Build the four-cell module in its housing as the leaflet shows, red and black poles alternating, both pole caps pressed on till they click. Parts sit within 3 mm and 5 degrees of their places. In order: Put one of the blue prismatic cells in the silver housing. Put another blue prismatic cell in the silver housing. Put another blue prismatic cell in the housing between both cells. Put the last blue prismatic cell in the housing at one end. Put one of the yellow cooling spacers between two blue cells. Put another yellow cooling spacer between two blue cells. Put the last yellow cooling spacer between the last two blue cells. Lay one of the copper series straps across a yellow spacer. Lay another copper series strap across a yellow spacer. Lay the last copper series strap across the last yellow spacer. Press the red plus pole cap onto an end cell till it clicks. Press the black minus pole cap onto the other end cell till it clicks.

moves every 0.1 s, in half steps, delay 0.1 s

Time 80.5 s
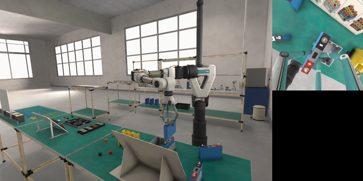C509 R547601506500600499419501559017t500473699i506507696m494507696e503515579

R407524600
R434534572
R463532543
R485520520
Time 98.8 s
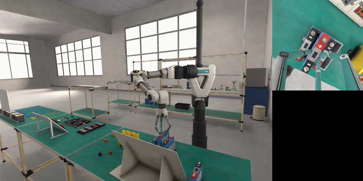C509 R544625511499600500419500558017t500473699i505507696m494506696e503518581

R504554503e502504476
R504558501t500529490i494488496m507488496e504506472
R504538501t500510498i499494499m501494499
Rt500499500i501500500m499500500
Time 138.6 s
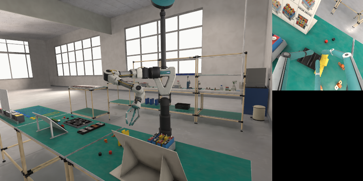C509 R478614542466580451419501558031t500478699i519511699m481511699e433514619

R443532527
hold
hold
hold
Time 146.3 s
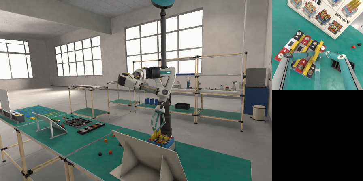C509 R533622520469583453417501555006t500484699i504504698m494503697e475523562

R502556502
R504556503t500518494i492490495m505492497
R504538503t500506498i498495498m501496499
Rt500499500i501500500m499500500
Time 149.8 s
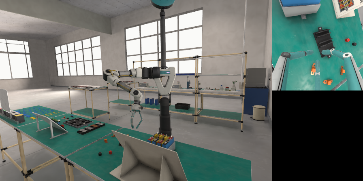C509 R489631564487594468402483488031t500478699i519511699m481511699e432514621

R430536556557468483500e484526601
R432544556551472484500e490528571
R443550552536480488500e494524548
R459548542e497520534
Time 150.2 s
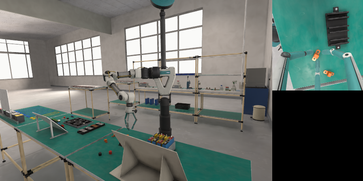C509 R478638574499600496405497470031t500478699i519511699m481511699e430518633

R477534527509494497500e499514520
hold
R499504506
hold
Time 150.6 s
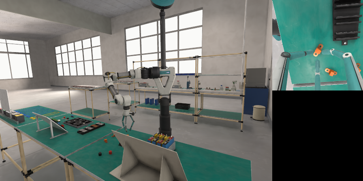C509 R475643577500600500406500467031t500478699i519511699m481511699e430519635

hold
hold
R502516500
R502534500
R502550500
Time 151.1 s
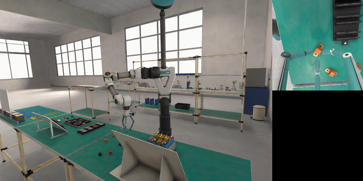C509 R475645578500600500406500467031t500478699i519511699m481511699e430520634

R502552500t500502500i498499500m502499500e503520480
R502546502t500504500i496498500m504498500
R502536502t500504500m504498500
R504522503t500504500i496498500m504498500
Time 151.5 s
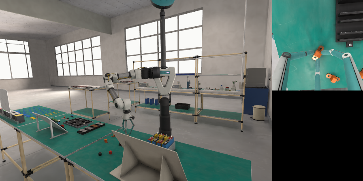C509 R475653577500600500406500467024t500481699i516510699m484509699e431523629

Rt500504500i497498500m504498500
Rt500504500i496497500
Rt500502500i497498499m504498499
Rt500503498i494497497m507496497
hold
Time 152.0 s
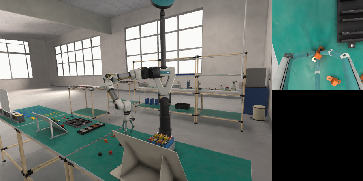C509 R475654577500600500406500467019t500485699i514508700m486508700e431524629

Rt500501499i496499498m504498498
R502494502i496499499m504499499
R504480501
R506456499
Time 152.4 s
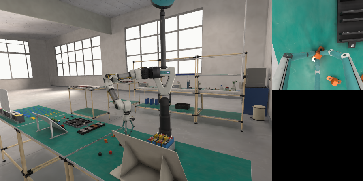C509 R475654577500600500406500467018t500485698i514508699m486507699e431523629

R525430486500496500500
R552410466500490500500
R584404445500482500500
R609408427500474500500e519486408
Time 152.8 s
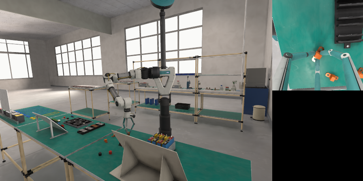C509 R481642573500600499407500463018t500485698i514508699m486507699e431521628

R625418419502470500500
R632428412502466500500
R636436411500464500500
R638444409500464500500
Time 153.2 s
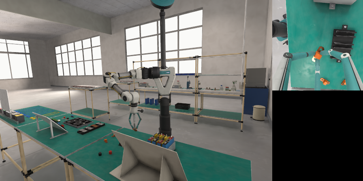C509 R501630559500600500415500447018t500485698i514508699m486507699e437519607

R640450409500464500500
R643454408500464500500e589492363
R645460408498466500500e598492370
R645466406498468500500e607494378
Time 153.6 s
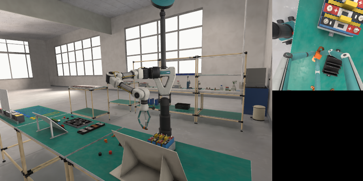C509 R521623546500600500426500433018t500485698i514508699m486507699e451518583

R642476410498472498500e613498389
R636486411498476498500i496499499e615506401
R615502426498484498500
R586522447498490500500
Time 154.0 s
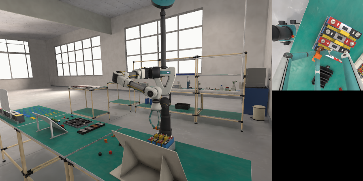C509 R543620531500600500437500422018t500485698i514508699m486507699e470518566

R549530472
R524522488
hold
hold
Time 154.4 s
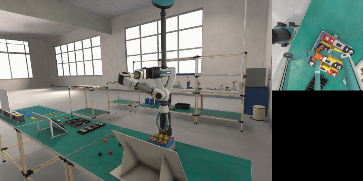C509 R551624525500600500439500421018t500485698i514508699m486507699e476521562

hold
R500502500500500498500
R500506498500502498500
R500510498
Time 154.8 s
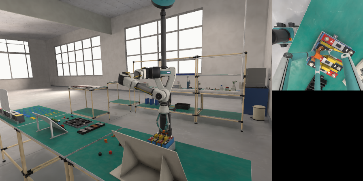C509 R551624525501600500439500421018t500485698i514508699m486507699e476522562

R500512500
R502512500
R502512502
R502512502
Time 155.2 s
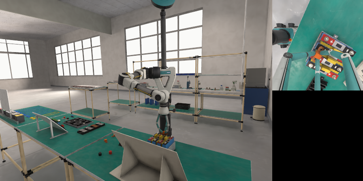C509 R551627524501600500439501421018t500485698i514508699m486507699e476523562

R502512502
R504508503
R504504503
hold
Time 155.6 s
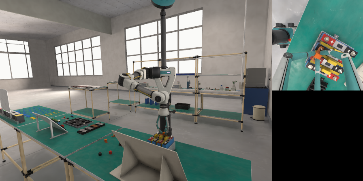C509 R551629524501600500439501421018t500485698i514508699m486507699e476524562

hold
Ri496500499
hold
Rt500501500i498500500m502499499
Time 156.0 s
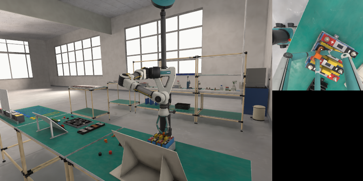C509 R551629524501600500439500421018t500485698i514508699m486507699e476524562

Rt500499500i500499500m501500500
R502496502i501500500m499501500
Rt500498500
Rt500499500
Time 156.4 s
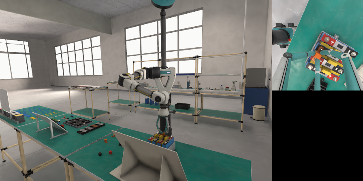C509 R551629524501600500439501421021t500484698i515508699m485508699e476524562

hold
Rt500501500
hold
R502494502t500498500i502501500m498501500
R497474504500502500500t500497500i503502500m497501500
R488456510498506502500t500497500m497502500
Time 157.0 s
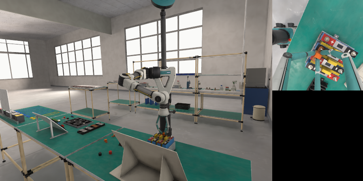C509 R551628525501600500438501421025t500482698i517509699m483509699e476524562

R459450528489518502500t500497500m497502500
R425460549479530505500t500498501i501501500
R400478565469542505500t500498501
R391490571463550506500
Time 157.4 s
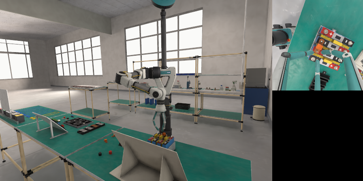C509 R539621531498599488426490433031t500478699i519511699m481511699e465518569

R393500572461554504500t500499500
R398504568460558500500
R402506567460560496500
R402508565461562492500e422520609
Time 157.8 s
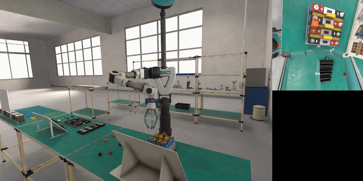C509 R523622539492595470411480459031t500478699i519511699m480511699e450518584

R405510564466564486500e426522618
R403512561470564483500e427516628
R403514559475566478500
R401514559480566474500
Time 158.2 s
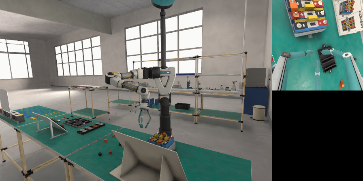C509 R507624548488590457401484496031t500478699i519511699m480511699e439521603

R399514559488566472500
R400514557495566469500
R400514555503564468500
R400514553509564467500
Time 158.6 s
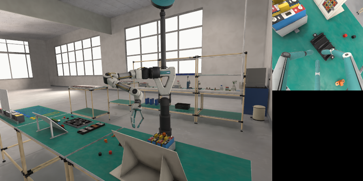C509 R490627557487590458405502533031t500478699i519511699m480511699e431521628

R401516551515562468500
R399516550521562469500
R399518548527562472500
R397520550531560473500
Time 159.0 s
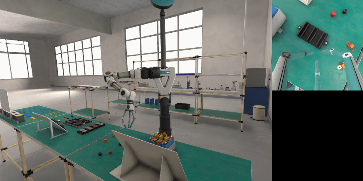C509 R472630567492596474427511567031t500478699i519511699m480511699e430518646

R393524549534558475500
R388530553536554479500
R388534555531548485500
R394540554526540488500
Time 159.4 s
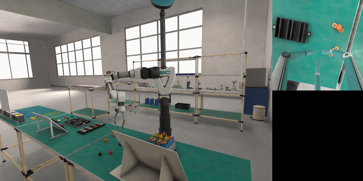C509 R456635576498600492448505585031t500478699i519511699m480511699e430517652

R413542547517528493500
R437540536
R464528523
hold
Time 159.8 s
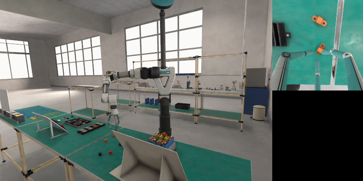C509 R444642582501600500459500591031t500478699i519511699m480511699e430517654

R497504506
hold
hold
hold
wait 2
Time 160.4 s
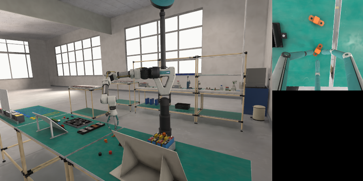C509 R443643583501600500459500591031t500478699i519511699m480511699e430517654

R504496501
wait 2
R506524501
R506550501498500502500t500502500i498499500m502499500
R506566501t500505500i496498500m504498500
R504560501m504498500
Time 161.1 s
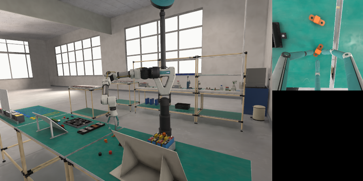C509 R444647583500600500459500591029t500479699i518510699m481510699e430519650

R504540503t500505500i496498500m504498500
Rt500505500i497498500m504498500
Rt500501500i499500500m501500500
Rt500503499i494497498m506497498
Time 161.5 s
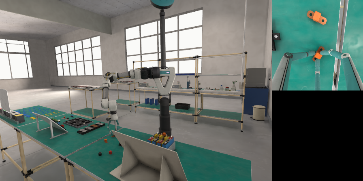C509 R444654583500600499459501591019t500485699i515508699m486508700e430520647

Ri495498498m505497498
R502498500t500504499i494497498m506497498
R502496500
R502494500i494497498m506497498
R504482499
R509460497
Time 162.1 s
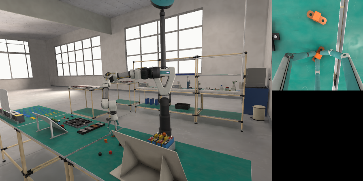C509 R444653582500600499459501591017t500486699i514507699m486507699e430520647

R527440482500506500500i493497498m507497498
R553428458500514500500
R580428432500524500500
R599432413502532500500e499504429
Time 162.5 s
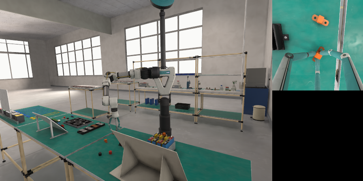C509 R452643575500600499466501594017t500486699i514507699m487507699e430519647

R609436404502538500500e501502407
R613440401500542500500
R613446403500546500500
R613450403500550500500
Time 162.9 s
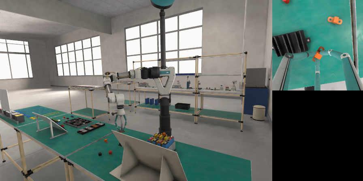C509 R467635561500600499486501599017t500486699i514507699m487507699e431520631

R615454403500552500500
R615456401500552500500
R615458401500552500500
R615460401500552500500e550498376
